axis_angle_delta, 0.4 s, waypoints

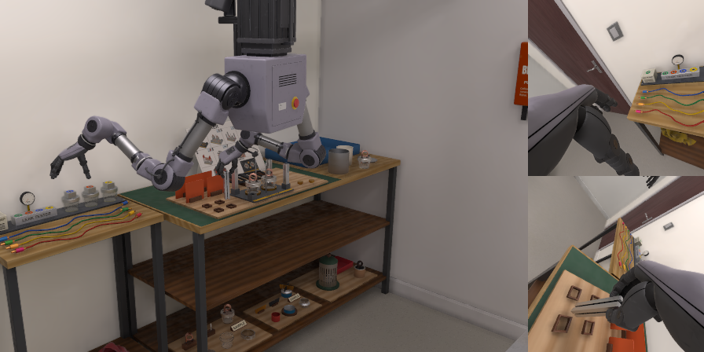R 402 -286 183, 33 -20 -92, 53 85 0, 17, tips 15 32 124, 22 64 125, 5 64 125, -12 43 56, -28 39 52. L 578 428 327, 12 -3 -99, -83 -55 -9, 96, tips 15 12 123, 26 -105 124, 5 -106 125, -16 -106 122, -40 -102 103. Base. Camera -1090 1722 897, 52 -81 -28, -84 -54 0

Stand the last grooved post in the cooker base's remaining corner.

right position: -1.4 -6.4 0.5; rotation: 0.00 0.00 -1.00 28.4; gripper: 0.2; thumb: 0.2 2.0 -0.7; index: -0.1 -0.9 -0.3; middle: 0.0 -1.0 -0.4; ring: 0.0 0.0 0.0; little: 0.0 0.0 0.0
left position: 0.0 0.0 0.0; thumb: 0.0 0.0 0.0
base: 0.0 0.0 0.0
